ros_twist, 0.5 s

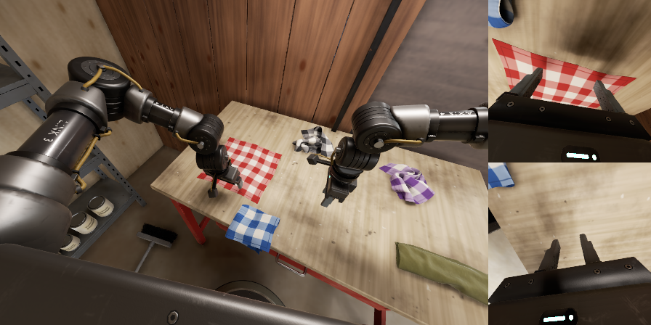R 463 -191 914, 0 0 -100, 98 -19 0, 39. L 503 150 854, 28 -7 -96, 22 97 -1, 98. Base. Camera 125 14 1445, 63 12 -77, 18 -98 0

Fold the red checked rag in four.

right_twist: {linear: {x: 0.046, y: 0.075, z: -0.009}, angular: {x: 0.00, y: 0.00, z: -0.03}}
right_gripper: {position: 0.039}
left_twist: {linear: {x: 0.046, y: 0.026, z: 0.025}, angular: {x: -0.10, y: 0.14, z: 0.51}}
left_gripper: {position: 0.082}
cmd_vel: {linear: {x: 0.000, y: 0.000}, angular: {z: 0.000}}
